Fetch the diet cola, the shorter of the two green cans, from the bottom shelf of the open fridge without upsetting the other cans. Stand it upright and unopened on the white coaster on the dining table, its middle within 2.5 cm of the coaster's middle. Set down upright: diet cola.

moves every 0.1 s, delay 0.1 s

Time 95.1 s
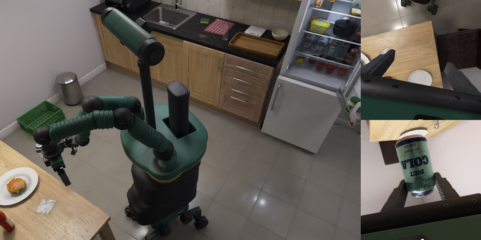C545 R293800489402517495506501400058e391717487 L365764419500600500552500415110e440695443

R500527453500488500500
R500528452500488500500
R499528452500488500500
R499528452500488500500e490531492
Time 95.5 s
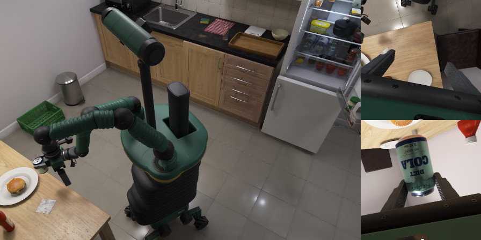C545 R292813469404517479522501402058e388729481 L365764419500600500552500415110e440695443

R500529454500489500500e489532494
R500530456500489500500e491534494
R501533460500490500500e493538494
R500535465500491500500e494541495
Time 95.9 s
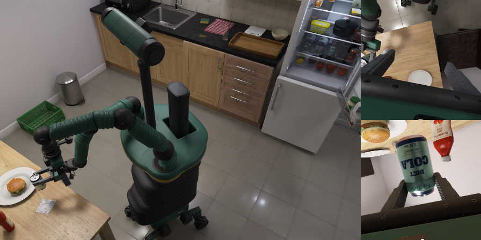C545 R291826449408516464537501407058e385742478 L365764419500600500552500415110e440695443

R501538476500493500500
R501539486
R501538495500498500500
R501533500
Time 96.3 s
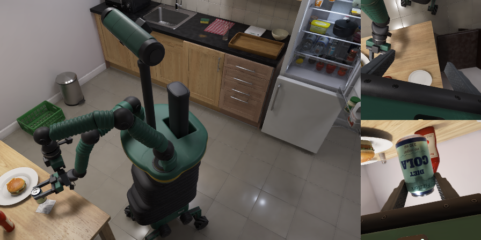C545 R291842438412516456545501411058e383760476 L365764419500600500552500415110e440695443

R501519502
hold
R501498501
hold
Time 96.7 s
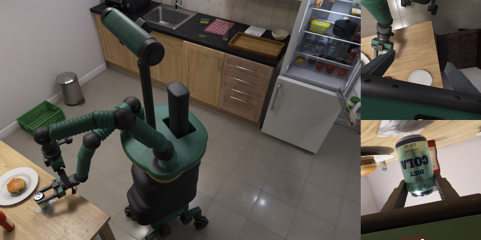C545 R291852437412516455546501411058e382769477 L365764419500600500552500415110e440695443

hold
hold
hold
R500498500
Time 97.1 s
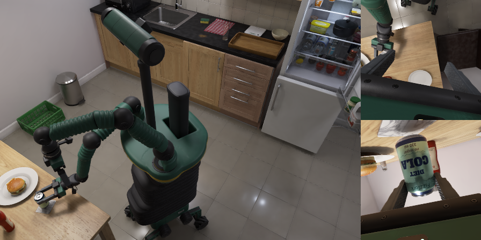C545 R291852437412516455546501411058e382769477 L365764419500600500552500415110e440695443

hold
hold
hold
R501504502
